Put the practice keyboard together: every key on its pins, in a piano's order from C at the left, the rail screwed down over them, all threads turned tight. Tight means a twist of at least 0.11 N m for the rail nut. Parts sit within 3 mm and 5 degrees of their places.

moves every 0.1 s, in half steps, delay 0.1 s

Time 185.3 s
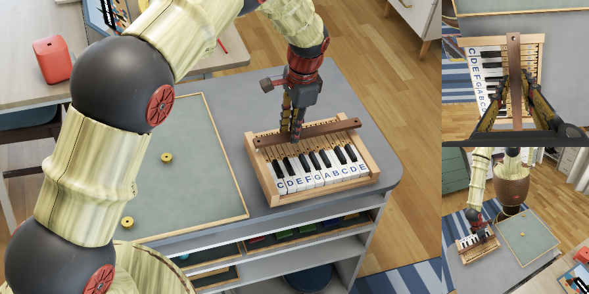C548 R548732470500600500472500596025e506592405

R497500500
R494500499
hold
hold
hold
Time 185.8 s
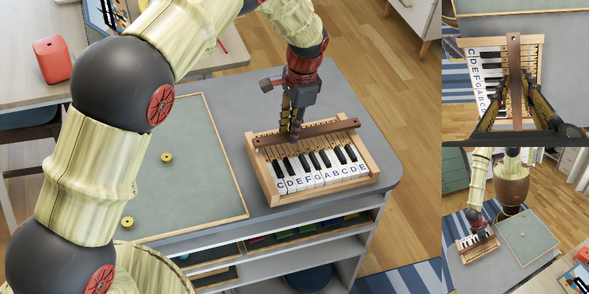C548 R548732470500600500472500596025e506592406

R499502498
R498506501
R498508501
R498508501
R497510500
R496512498
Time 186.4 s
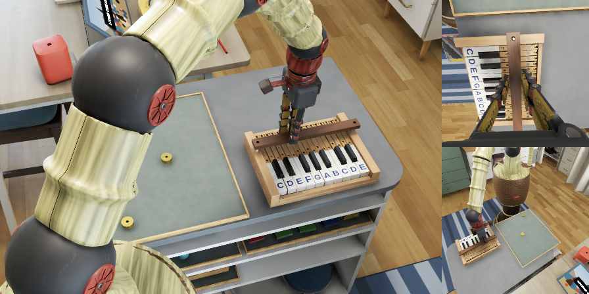C548 R548734471500600500472500596025e506594406

R498514497
R499516498
R499520498
R499518498
R499510498
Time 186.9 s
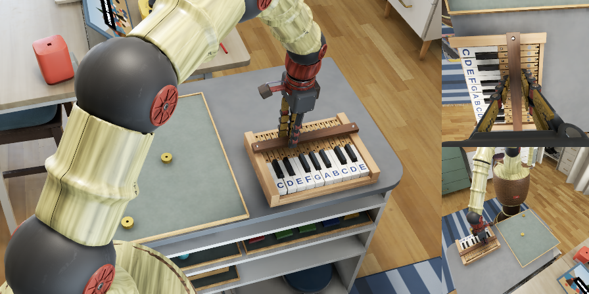C548 R547738471500600500472500596025e507597408

hold
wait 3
R498502497500500500513
hold
hold
hold
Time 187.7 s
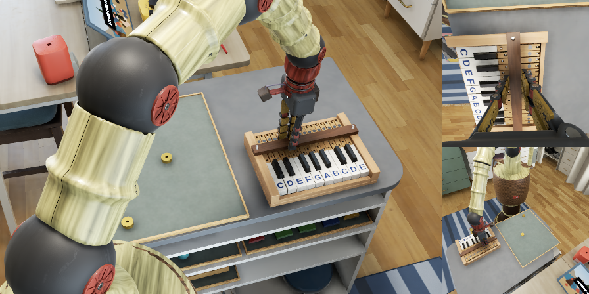C548 R547739471500600500472500596028e507597408

hold
hold
R499488498
R499470498
R489450498500490500500
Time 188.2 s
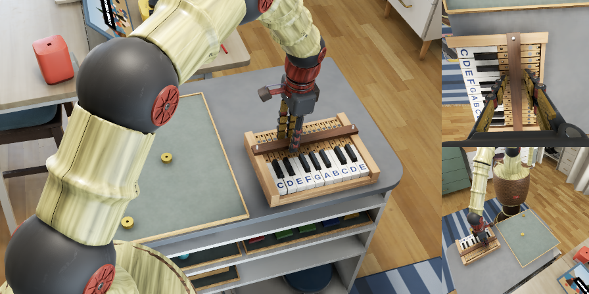C548 R548738471500600500472500596038e506595407

R469434498500474500500
R444442498500450500500
R419470494500426500500
R403496491500410500500
R401502492500406500500
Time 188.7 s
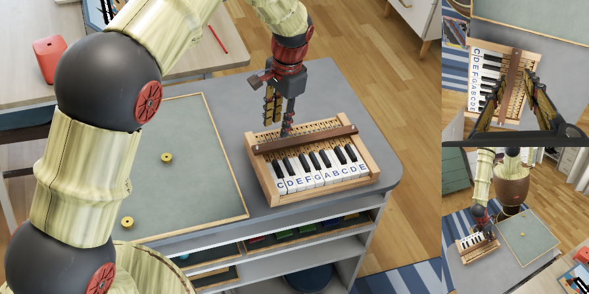C548 R534726470500600500434500575038e496583404

R404500492500408500500
R403502491500408500500
R401500492500406500500
R401500492498406501500
R402500494500408503500
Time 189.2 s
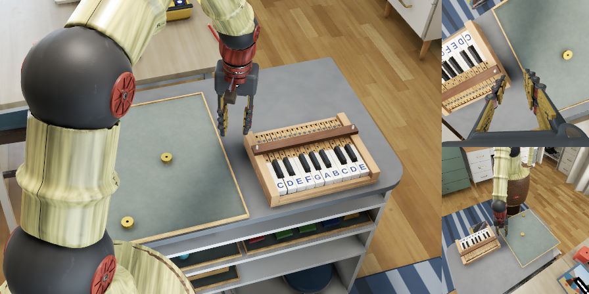C548 R505726469501600500401501488038e482578404

R403502491500408503500
R403502491501406502500
R401500492501406502500
R408508492500414503500
R422522494501424502500
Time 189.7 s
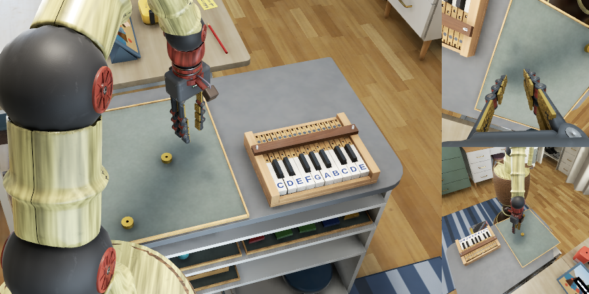C548 R479726467501600500444501417038e468575404

R447544494501446502500
R472562495498472501500
R492568499
R500560500501498502500
R502540496
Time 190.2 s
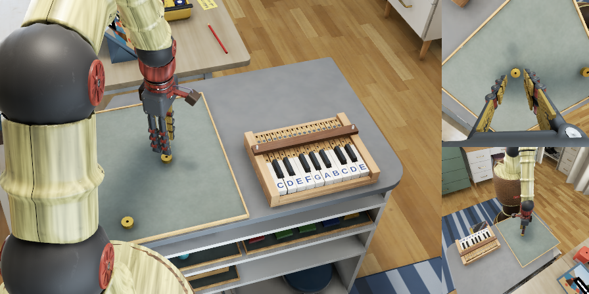C548 R471740467501600499468499405038e464584411

R502516496
hold
hold
hold
hold
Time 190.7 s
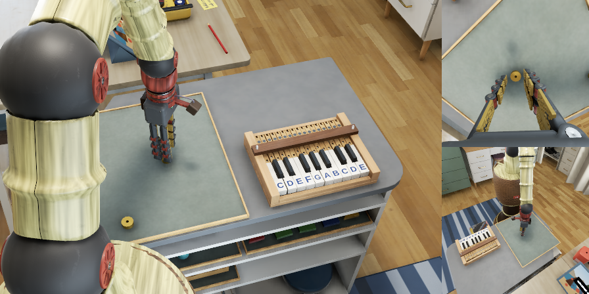C548 R471743467500600500468500405038e464586412

hold
R503500498
hold
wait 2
R496512498
R494524499
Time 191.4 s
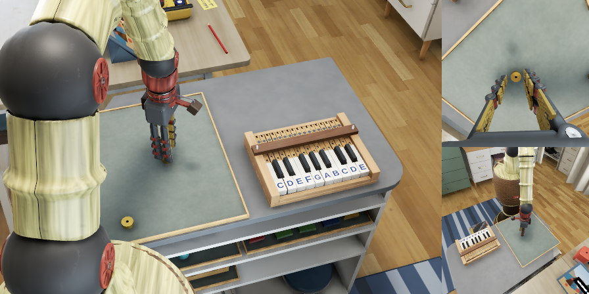C548 R471743467500600500468500405038e465586412

R496530498
R499528498
R500520497
R502508499500500500462
hold
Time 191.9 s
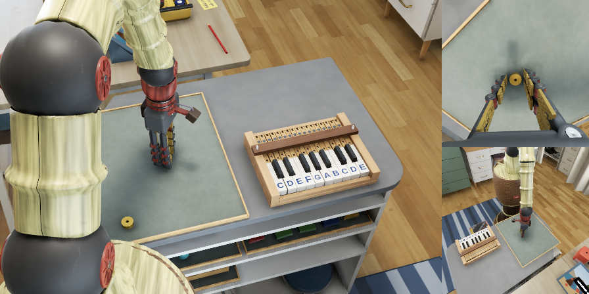C548 R470749467500600499468500405038e464590414

hold
hold
hold
hold
hold
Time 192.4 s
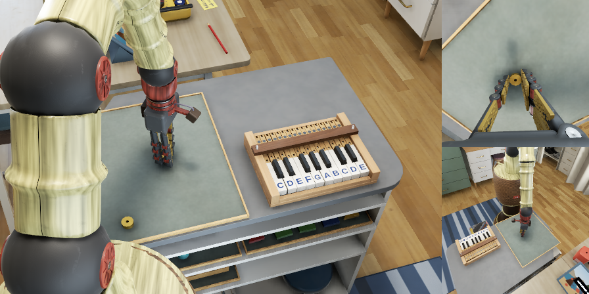C548 R470749467500600499468500405026e464590414

hold
R500498497
R500484497
R502466499
R503436500
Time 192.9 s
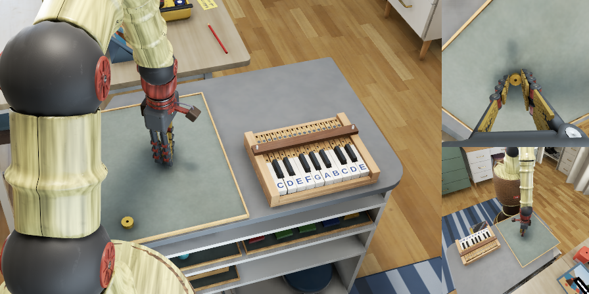C548 R470745467500600500468500405026e464587413

R508416497500496500500
R535412497500478500500
R566426497498458501500
R596458498498442501500
R615488496500432500500
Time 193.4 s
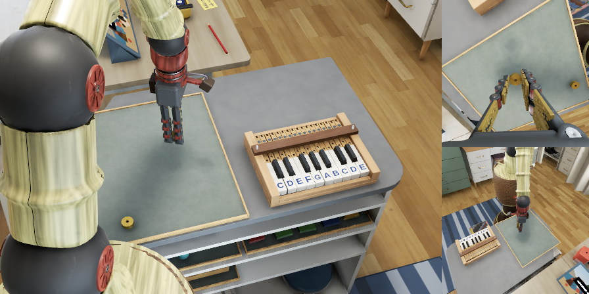C548 R486726466500600500502500400026e470575404

R621504495500428500500
R621502497502428499500
R620500496502428499500
R614502495502430499500
R600508495500438497500
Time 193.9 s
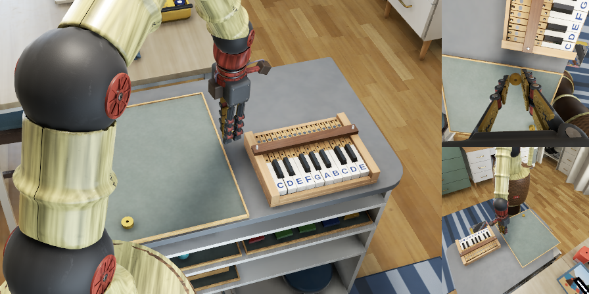C548 R518726465499600500562501422026e488578402

R580516495500450497500
R548526498500470497500
R520530498500486497500
R506522498
hold
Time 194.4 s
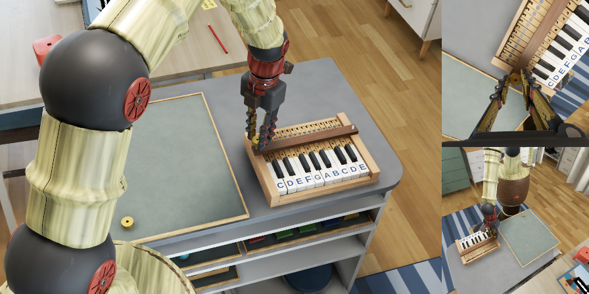C548 R527732465500600500577500436026e495584404

R499500498
hold
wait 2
R496500498
hold
R496500498
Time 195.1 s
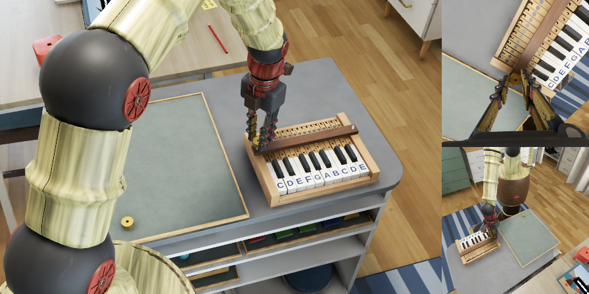C548 R527732465500600500576500436026e495584404

hold
hold
hold
R497504500
R498508501
R500512500
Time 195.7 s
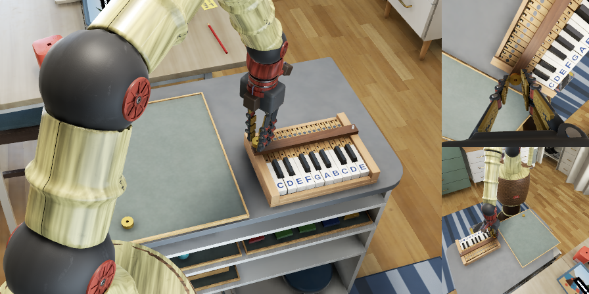C548 R527733465500600500576500436026e495585404

R499512498
R498512497
R499510498
hold
hold
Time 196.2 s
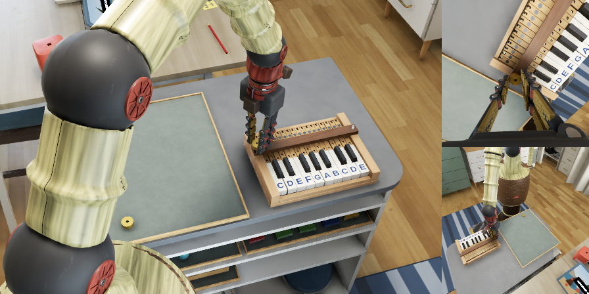C548 R527734465501600500577500436026e495586405

R499506498500548500500
R499506498500598500500
R499506498500620500500
R499506498500622500500
R499506498500622500500
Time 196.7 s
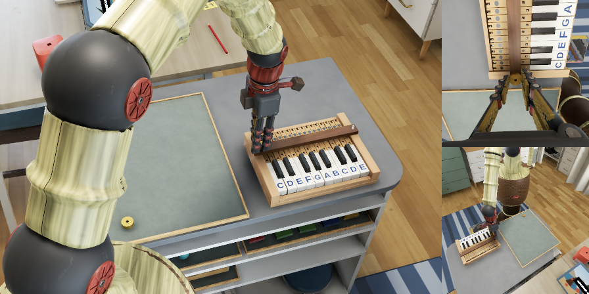C548 R527735465500600500496500400026e496586405

R497506500500622500500
R497506500500620500500
R497506500500620500500
R500506500500622500500
R500506500500622500500
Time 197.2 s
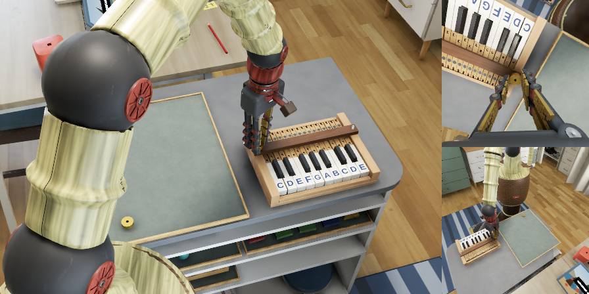C548 R527735465500600500414500450026e496586405

R500506500500622500500
R500506500500622500500
R500506500500622500500
R500506500500622500500
R500506500500622500500
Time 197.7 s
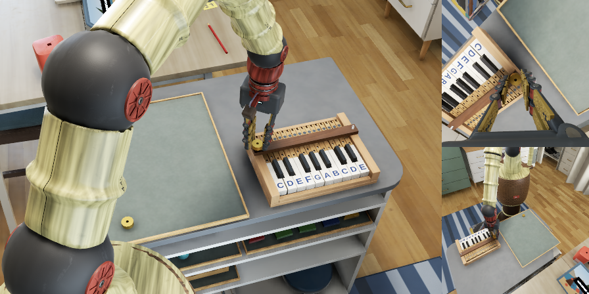C548 R527735465500600499417500556026e496587405

R500506500502620499500
R500506500500620497500
R500506500499622498500
R500506500500622500500
R499506498502622499500
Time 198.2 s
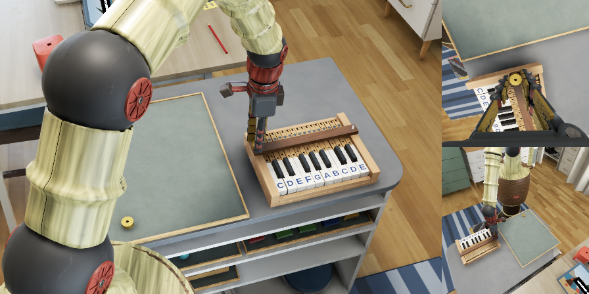C548 R527735465500600500526500597026e496587405

R499504498500622497500
R499504498499622498500
R499504498500620500500
R499506498500620500510
R499504498500622500500
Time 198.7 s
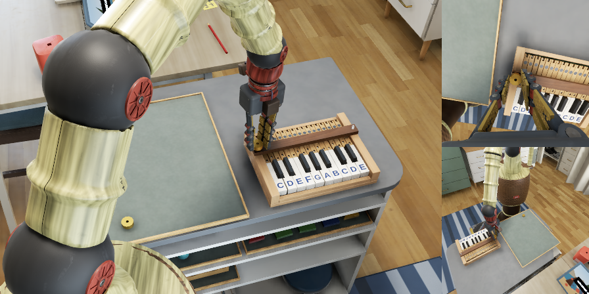C548 R527735465500600500595500530026e496586405

R499504498499614498500
R499504498499572498500
R499504498500526500500
hold
hold
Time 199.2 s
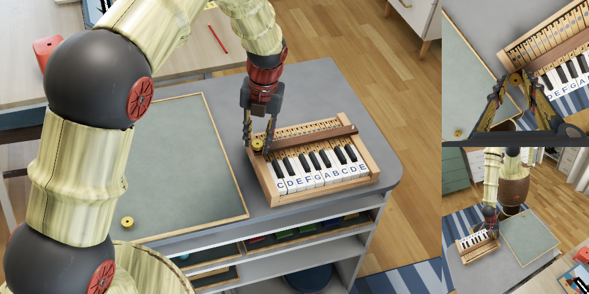C548 R527735465500600500597500476036e496587405

hold
hold
hold
R499502498500452500500
R499502498500402500500
R499500498500382500500
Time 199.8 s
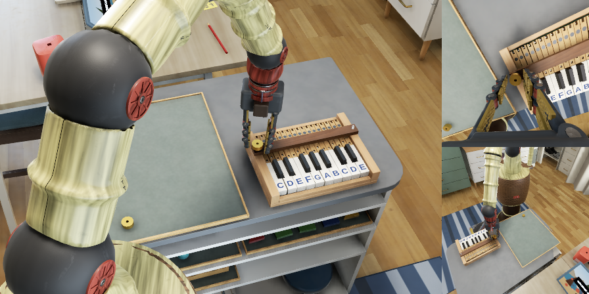C548 R527735465500600500597500522036e496587406

R499500498503380500500
R498500497503380500500
R498500497500380500500
R499500498500380500500
R499500498500380500500
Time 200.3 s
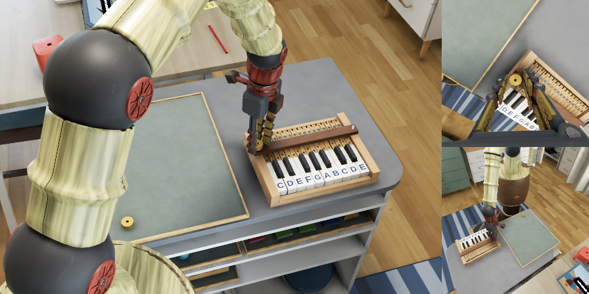C548 R527735465500600500533500594036e496587405

R499500498500380500500
R499500498501380502500
R499500498501380502500
R499500498503380500500
R499500498502380499500
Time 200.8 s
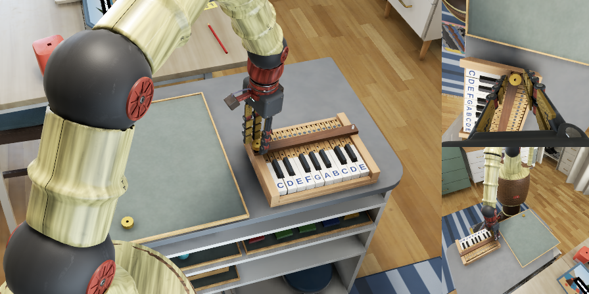C548 R527735465500600500422500562036e496587405

R499502498502380499500
R497500500500380500500
R499500498500380500500
R499500498502380499500
R499502498503380500500
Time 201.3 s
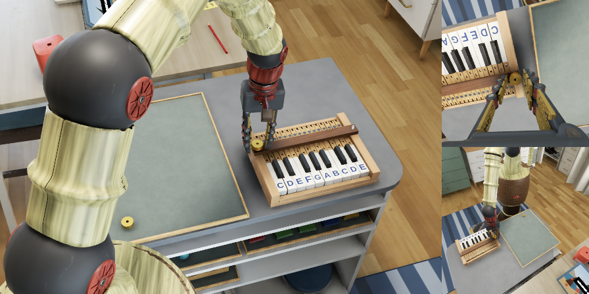C548 R527735465500600500410500457036e496587405

R497500500500380500500
R499500498500380500500
R499500498500380500500
R498500497503380500500
R496500498503380500500
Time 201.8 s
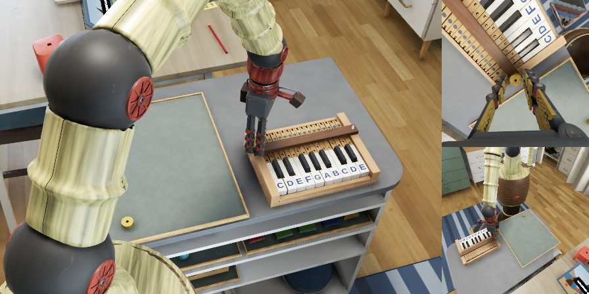C548 R527735465500600500489500401036e496587405

R498500497500380500486
R499500498500380500500
R500502500502388499500
R499502498502430499500
R496500498500482500500
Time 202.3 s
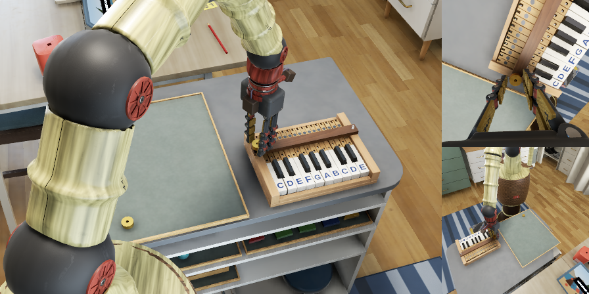C548 R527736465500600500576500435030e496587405

R497498500500546500500
R499500498500594500500
R499500498500616500500
R499500498500620500494
R499500498500620500500
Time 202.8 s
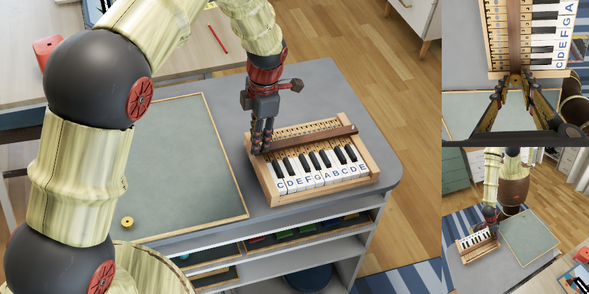C548 R527735465500600500496500400026e496587405

R499500498500620500500
R499500498500620500500
R497500500498620501500
R497500500498620501500
R497498500498620501500
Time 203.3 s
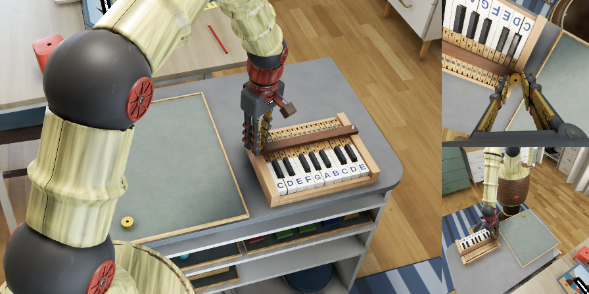C548 R527736465500600500413500450026e496587405

R497498500500620500500
R497498500500622500500
R497498500500622500500
R497498500500620500500
R497498500500620500500
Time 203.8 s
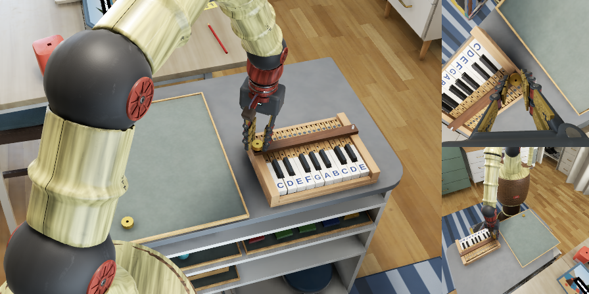C548 R527736465500600500418500557026e496587405

R498498501500620500500
R498498501500620500500
R498498501500620500500
R498498501500620500500
R498498501500620500500
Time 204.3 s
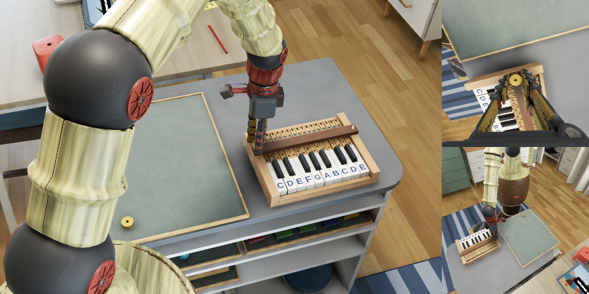C548 R527736465500600500515500599026e496587405

R498498501500620500500
R498498501500620500500
R500498500499620498500
R500498500499620498510
R500498500500620500500
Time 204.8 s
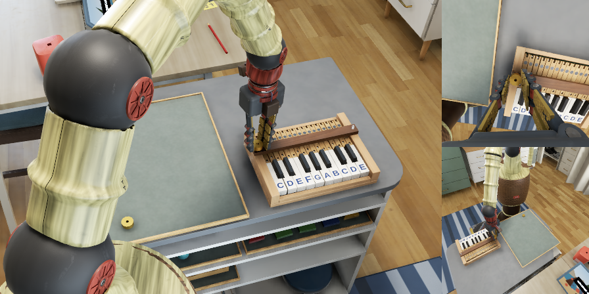C548 R527736465500600500596500530026e496587406

R500498500500612500500
R499498498500570500500
R499498498500526500500
hold
hold
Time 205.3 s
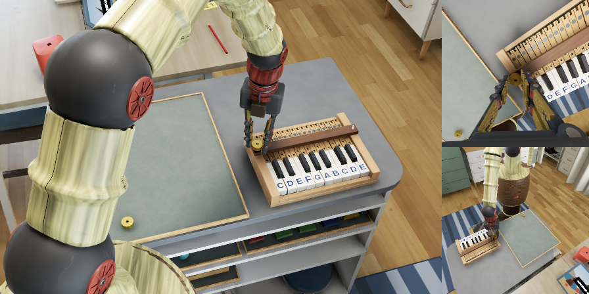C548 R527736465500600500597500476026e496587406

hold
hold
hold
hold
hold
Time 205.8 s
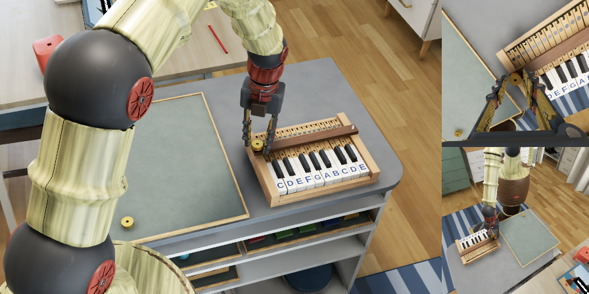C548 R527735465500600500597500476037e496587405

hold
R499500498502450499500
R499500498502400499500
R496500498500382500500
R496500498500380500500
R499500498501380502500
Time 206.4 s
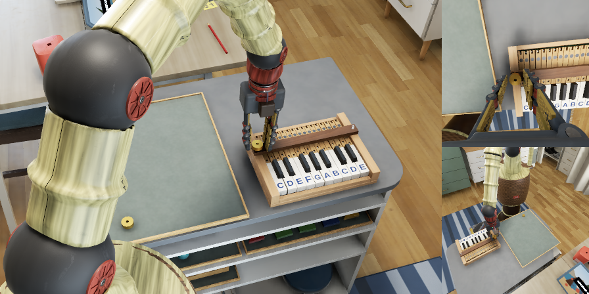C548 R527735465500600500590500544036e495586406

R500500497501380502500
R500500497502380499500
R499502498502380499500
R497500500500380500500
R499500498500380500500
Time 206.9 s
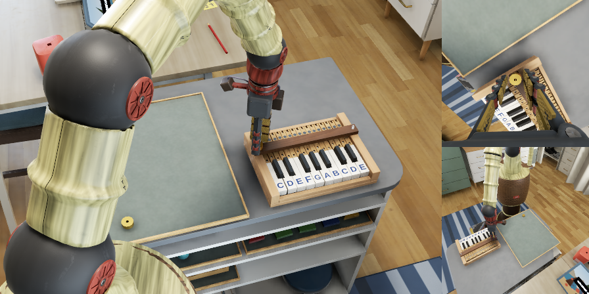C548 R527735465500600500488500599036e496587405

R499500498501380502500
R499500498501380502500
R499500498502380499500
R499500498502380499500
R499500498500380500500
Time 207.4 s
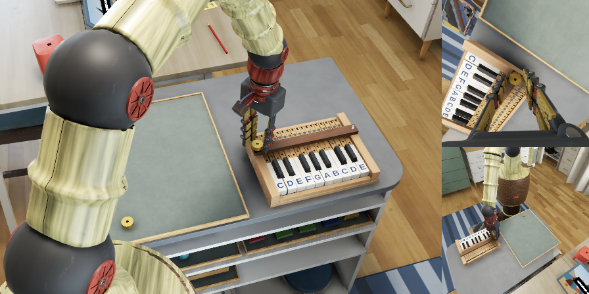C548 R527735465500600500405500533036e496586405

R499500498500380500500
R499502498500380500500
R497502500502380499500
R497500500503380500500
R498500497501380502500
